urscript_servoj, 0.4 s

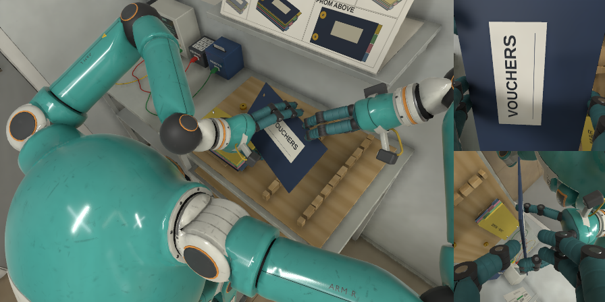R joints 2 92 49 107 -28 96 81, 316 -311 335, -14 79 -60, -65 38 66, 19, tips 0 -19 145, 12 18 146, -12 18 147. L joints 137 12 -73 119 -125 94 -77, 324 -223 272, 67 -44 -59, -46 38 -80, 126, tips 0 72 146, 12 -73 146, -12 -72 146. Torso joints 399. Base. Camera -37 -397 786, 44 40 -81, 49 -86 -16
servoj([0.0317, 1.5995, 0.8568, 1.8727, -0.4876, 1.6806, 1.4163]) # right
rq_move(216) # right
set_thumb([0.000, -0.019, 0.145]) # right
set_index([0.012, 0.018, 0.146]) # right
set_middle([-0.012, 0.018, 0.147]) # right
servoj([2.3980, 0.2014, -1.2724, 2.0708, -2.1887, 1.6408, -1.3503]) # left
rq_move(0) # left
set_thumb([0.000, 0.072, 0.146]) # left
set_index([0.012, -0.073, 0.146]) # left
set_middle([-0.012, -0.072, 0.146]) # left
set_torso([0.399])
set_base([0.000, 0.000, 0.0000])

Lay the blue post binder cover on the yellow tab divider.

servoj([0.0390, 1.5963, 0.8851, 1.8136, -0.4815, 1.7506, 1.4190]) # right
set_thumb([0.000, -0.020, 0.146]) # right
set_index([0.012, 0.017, 0.146]) # right
servoj([2.2594, 0.4142, -1.2215, 2.1369, -1.9472, 1.6182, -1.4390]) # left
rq_move(28) # left
set_thumb([0.000, 0.058, 0.150]) # left
set_index([0.012, -0.064, 0.149]) # left
set_middle([-0.012, -0.063, 0.149]) # left
